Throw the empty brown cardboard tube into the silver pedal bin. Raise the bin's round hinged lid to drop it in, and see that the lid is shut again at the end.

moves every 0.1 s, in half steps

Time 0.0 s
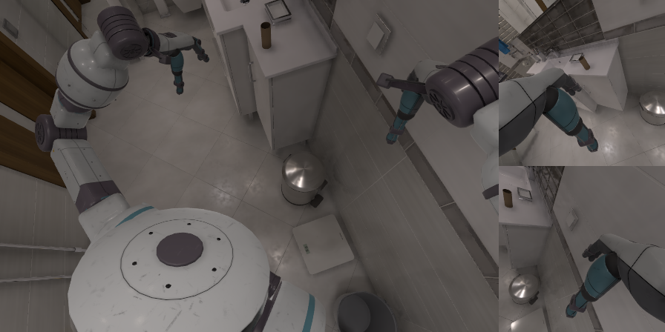C567 R571622329500600500548501588119t521486652i530630654m506630655e591566194 L437644392500600500452500412119t522514652i530370654m506370654e329652348

hold
R500498494 L502500504500498498500t500497501i500503501m500504500
R500496486500500502500 L508502512500494494500t500493501i500507501m500507500
R499494472504502508500 L517506527500490486500t500490501i500510501m500510500
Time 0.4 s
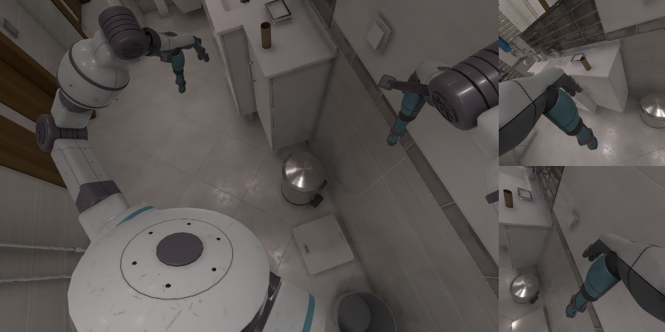C567 R571621327499600500548501588119t521486652i530630654m506630655e591567193 L438644394503600500454501411113t522509653i530376655m506375654e330652348

R499492456505506516500 L527508541501484480500t500489500i500510500m500511500
R502488440507508522500 L532512555501478474500t500490500i500510500m500511500
R502484430509508528500 L538514567501472468500t500496501i500502500m500502500
R500486426509508532500 L538518573501470464500t500486501i500509501m500505500
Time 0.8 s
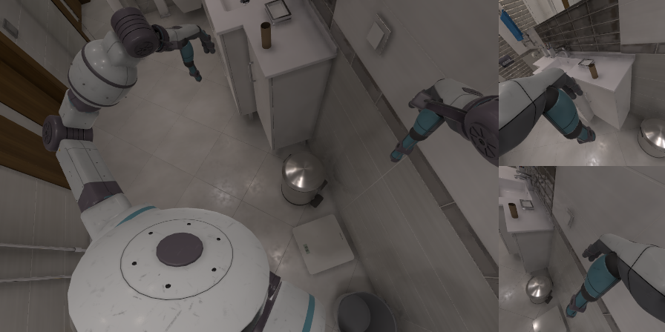C567 R570618314481598507553504585119t521486652i530630654m506630655e596578179 L446647406523597502471509405093t522499654i530385655m506385654e331656349

R500486426509510534500 L538518575501470464500t500497500i500501500m500502500
R500488426509510534500 L536522575503470464500t500498500m500502500e506524502
R500490426509510532500 L534524575503470464500t500489500i500508500m500506500e508526502
R500492426509510532500 L534524575503470464500t500502499i500500499m500501500e516534507
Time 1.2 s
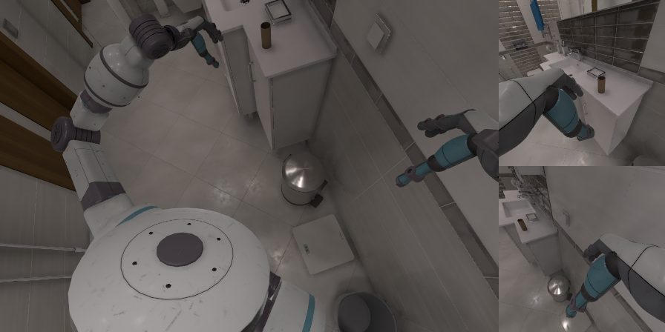C567 R569616299460590517557510581119t521486652i530630654m506630655e603600164 L454651422546588510495513401077t522489654i530392655m506390654e333662350

R500492426509510534500 L533524577503470464500t500495500i500502500m500503500e518534509
R500498426509510534500 L533528577501470464500t500508499i500495499m500498500e524540511
R500500424509510534500 L534530575501468464500i500498500e530546513
R500504424509508534500 L536532573503468464500
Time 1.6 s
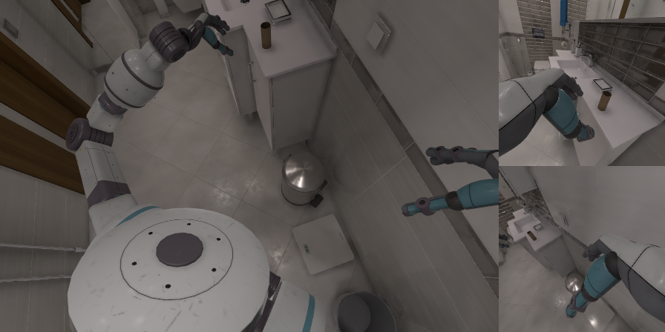C567 R568614283441575528560518578119t521486652i530630654m506630655e609632156 L462656439564574522520511403085t522494653i530389655m506389654e339670353

R500508426509508534500 L536536573503468464500
R498518430507508534500 L540538571501470464500t500501500
R498528434507508534500 L546542568501472466500
R500538446507508530500e479654529 L548542560503474472500
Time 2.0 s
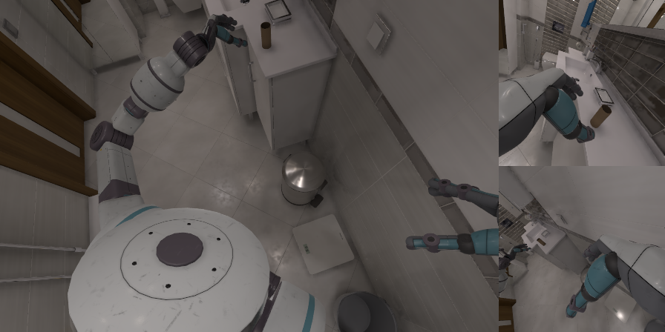C567 R568618269427556538560528575119t521486652i530630654m506630655e610670162 L471663454574556536541503409087t522496653i530388655m506388654e350682357

R501542460507508526500e469632523 L548538552503480478500e566550516
R501538474505506520500e469598515 L541530537502486486500e552534512
R500526486504502514500 L529522525502492492500
R500516494500500508500 L516514513
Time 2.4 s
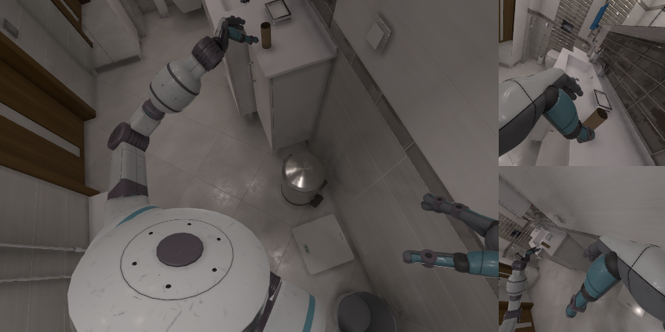C567 R568624265422545543559532574119t521486652i530630654m506630655e604693166 L479668461576549543549500413087t522496653i530388655m506388654e361690359

L506504504500498498500
hold
R500500500500500500500
R500500500 L500500500t500499500
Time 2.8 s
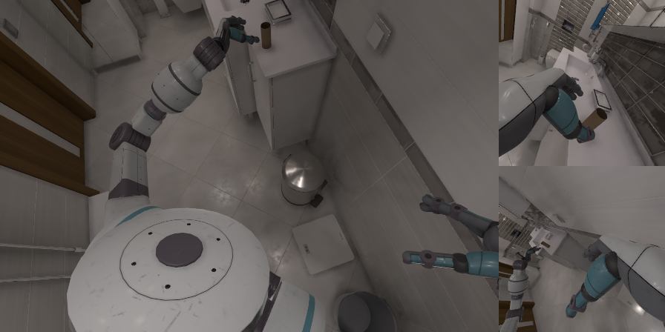C567 R568625264421544543558533574119t521486652i530630654m506630655e604694166 L479668462576549543550500413087t522496653i530388655m506388654e363691360

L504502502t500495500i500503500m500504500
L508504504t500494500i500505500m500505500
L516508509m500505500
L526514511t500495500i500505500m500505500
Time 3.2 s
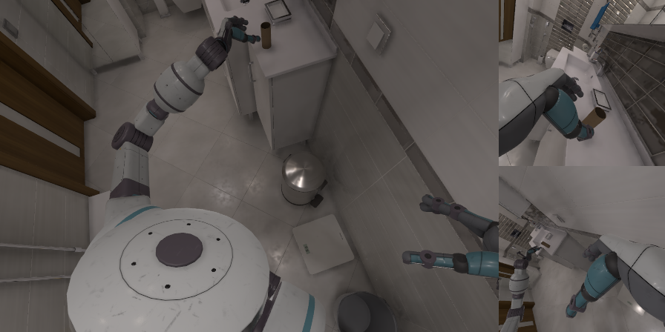C567 R567625264421544543559533574119t521486652i530630654m506630655e604694166 L482669463576549543549500413077t522490653i530393655m506393654e364692360

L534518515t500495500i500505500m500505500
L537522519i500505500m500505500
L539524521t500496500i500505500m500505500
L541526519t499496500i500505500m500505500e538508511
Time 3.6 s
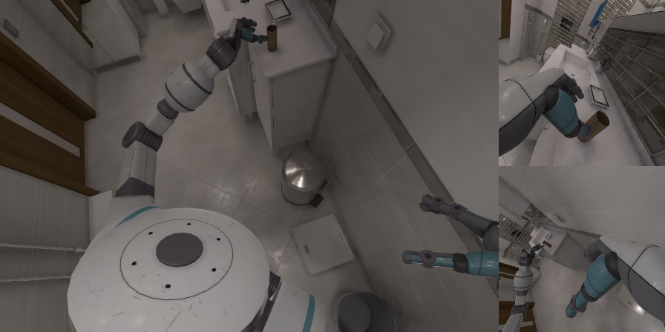C567 R568625264421544543559533574119t521486652i530630654m506630655e604694166 L490674467576549543549500413065t522485653i530399655m506399655e372695362

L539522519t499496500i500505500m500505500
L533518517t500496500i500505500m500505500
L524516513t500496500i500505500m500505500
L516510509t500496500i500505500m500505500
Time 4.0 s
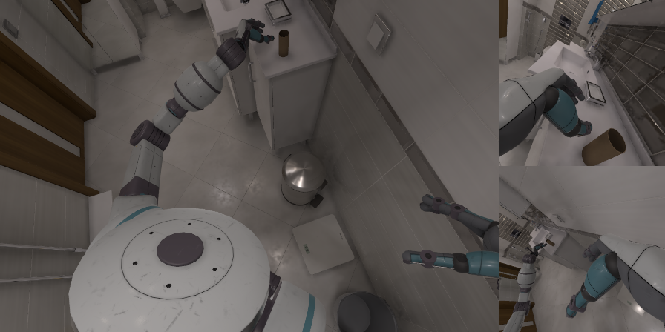C567 R568625264421544543559533574119t521486652i530630654m506630655e604694166 L496678471576549543549500413055t521480653i530405655m506406655e379696364

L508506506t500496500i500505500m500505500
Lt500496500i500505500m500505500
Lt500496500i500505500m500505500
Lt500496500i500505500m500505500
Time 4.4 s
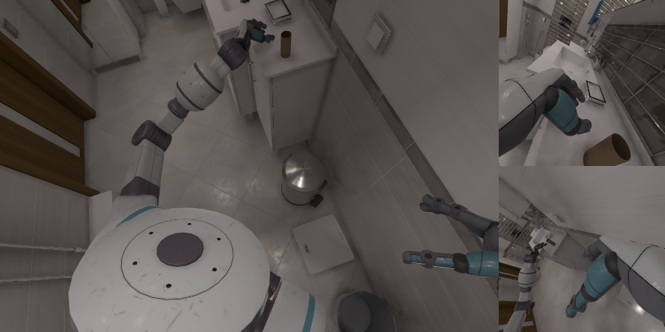C567 R568625264421544543559533574119t521486652i530630654m506630655e604694166 L497679471576549543549500413044t521476653i530412655m506412655e381696364

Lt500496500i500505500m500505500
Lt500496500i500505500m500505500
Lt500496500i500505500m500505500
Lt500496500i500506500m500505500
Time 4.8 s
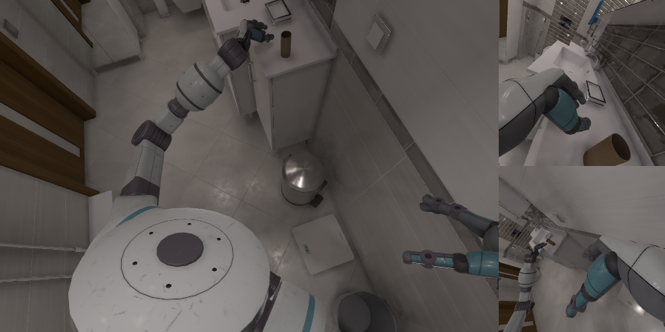C567 R568625264421544543559533574119t521486652i530630654m506630655e604694166 L497679471576549543550500413033t522471653i529418655m506418655e381696364

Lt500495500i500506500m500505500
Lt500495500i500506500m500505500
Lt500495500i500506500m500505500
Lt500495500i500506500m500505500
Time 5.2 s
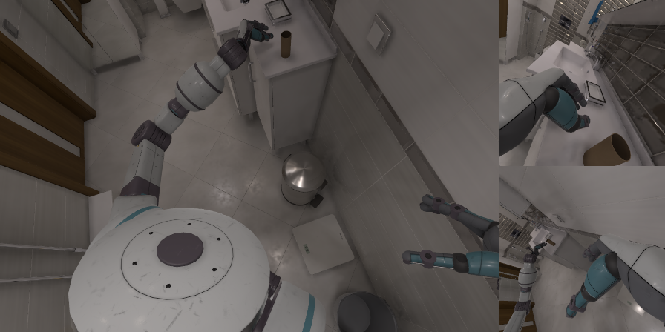C567 R568625264421544543559533574119t521486652i530630654m506630655e604694166 L497679471576549543550500413021t522466653i529425655m506424655e381696364

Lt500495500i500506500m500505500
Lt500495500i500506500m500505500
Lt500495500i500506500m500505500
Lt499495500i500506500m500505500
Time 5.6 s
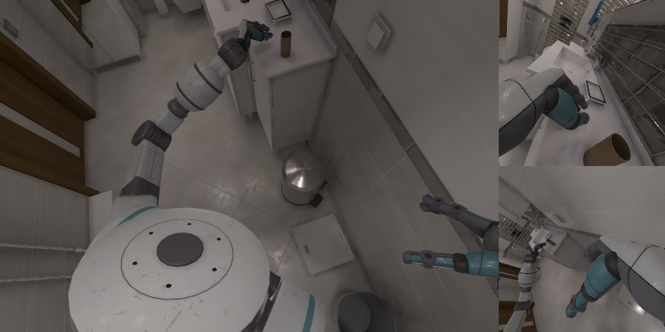C567 R568625264421544543559533574119t521486652i530630654m506630655e604694166 L497679471576549543550500413008t522460653i529432655m506430655e381696364

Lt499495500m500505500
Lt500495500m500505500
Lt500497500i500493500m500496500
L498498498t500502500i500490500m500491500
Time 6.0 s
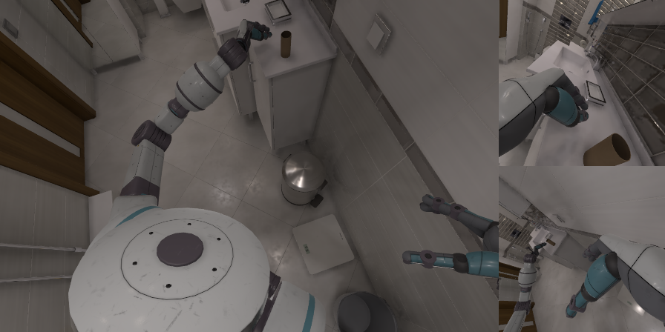C567 R568625264421544543559533574119t521486652i530630654m506630655e604694166 L497679471576549543550500413002t521455653i529433655m506432655e381696364

L496496496500502500500t500507500i500486501m500488500
L494494490t500510500i500488500m500488500
L492490486t500511500i500489500m500489500
L493488482t500512500i500490499m500489500
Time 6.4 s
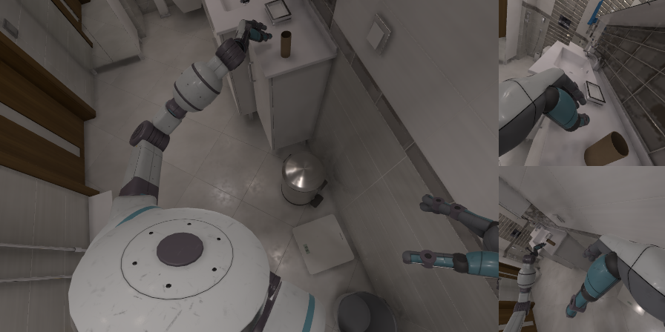C567 R568625264421544543558533574119t521486652i530630654m506630655e604694166 L496677469576548543549500413028t521466653i529417655m506417655e379696363

L493488478500502500500t500512500i500489500m500489500
L497488476t500512500i500489500m500489500
L499488476500502500500t500512500i500489500m500489500
L503488474t500512500i500489500m500489500e488492500
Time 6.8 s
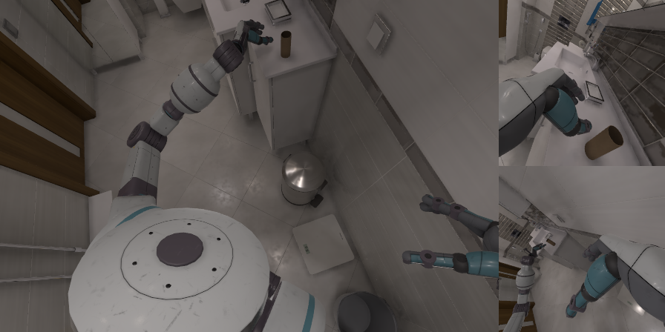C567 R568625264421544543558533574119t521486652i530630654m506630655e604694166 L495674464577548542548500412053t521479653i530405655m506405655e376696363

L503488474500502502500t500512500i500489500m500489500
L503488474t500511500i500489500m500489500
L505490474500504500500t500510500i500490500m500490500
L507492474
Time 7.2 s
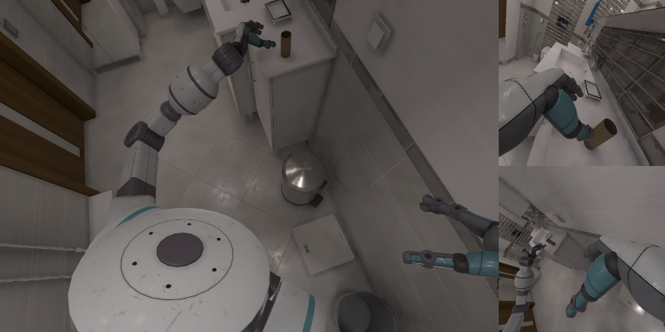C567 R568625264421544543558533574119t521486652i530630654m506630655e604694166 L496672458577549541546501411083t521494654i530390655m506390655e374695362

L507492474
L509490474500502500500
L509490474
L511492476498502500500
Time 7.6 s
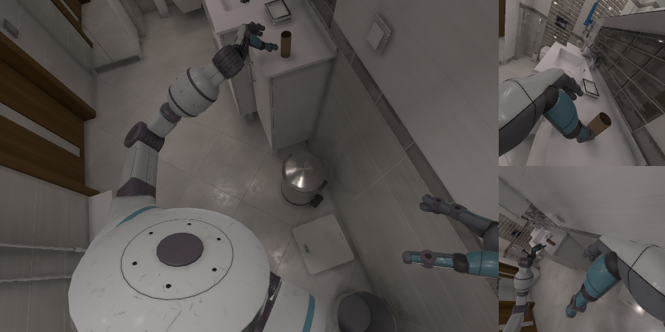C567 R568625264421544543558533574119t521486652i530630654m506630655e604694166 L498670452578549540545501411087t521496653i530389655m506389655e374696362

L513494476
L515496480500502500500
L515498484
L510500490500502500500e502496502
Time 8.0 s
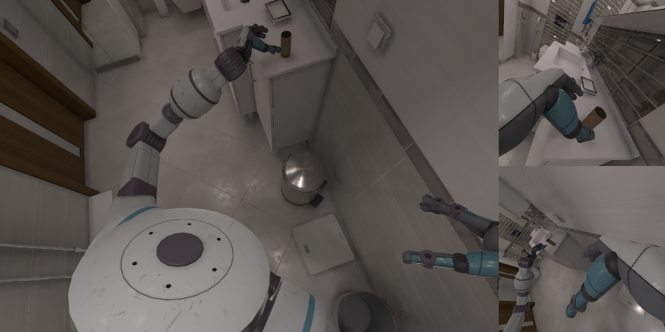C567 R568625264421544543558533574119t521486652i530630654m506630655e604694166 L500669448578549539545500410087t521496653i530389655m506389655e376696362

L508500494
hold
L502500498
hold
hold
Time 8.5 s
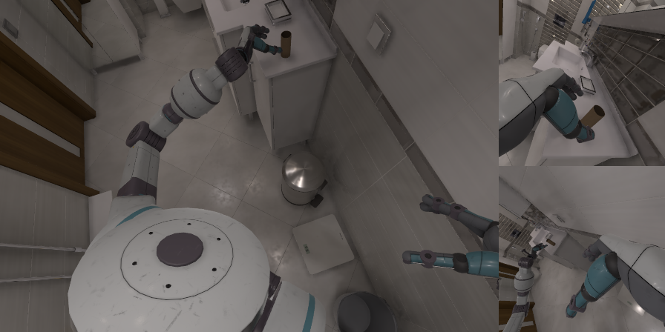C567 R568625264421544543558533574119t521486652i530630654m506630655e604694166 L501669448578549539544500410087t521496653i530389655m506389655e376696363

L504504502t500499500i500499500m500501500
L512508506t500496500i500503500m500505500
L524514511
L532518515t500496500m500505500
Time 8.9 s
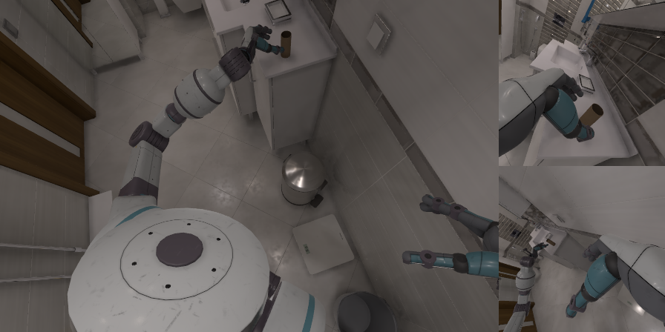C567 R568625264421544543559533574119t521486652i530630654m506630655e604694166 L505671449578549538544500410080t521493653i530391655m506393655e378697363

L539524519t500496500i500503500m500505500
L543528521m500505500
L543526519t500496500i500503500m500505500e540506505
L537522517t500496500i500503500m500505500e532504505
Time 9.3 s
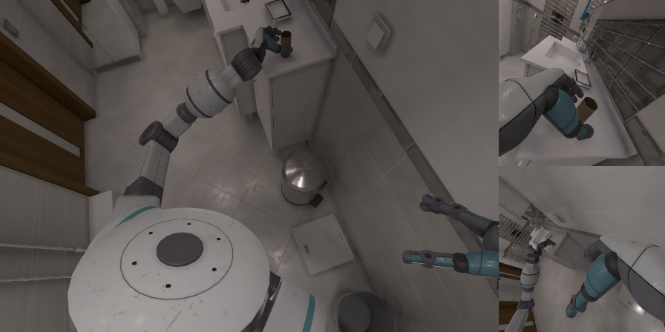C567 R568625264421544543559533574119t521486652i530630654m506630655e604694166 L513677454578549538544500410072t521489653i530394655m506399655e387699364

L524516513m500505500
L514510506t500496500i500503500m500505500
L506502502t500496500i500503500m500505500
Lt500496500i500504500m500505500
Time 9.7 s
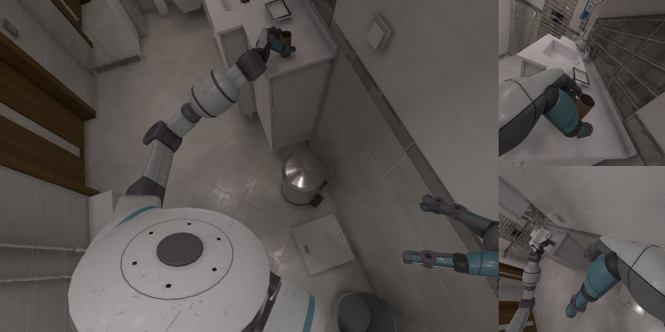C567 R568625264421544543559533574119t521486652i530630654m506630655e604694166 L516678455578549538544500410062t521484653i529398655m506405655e390700364

L500500500t500496500i500504500m500506500
Lt500496500i500504500m500506500
Lt500496500i500505500m500506500
Lt500496500i500505500m500506500
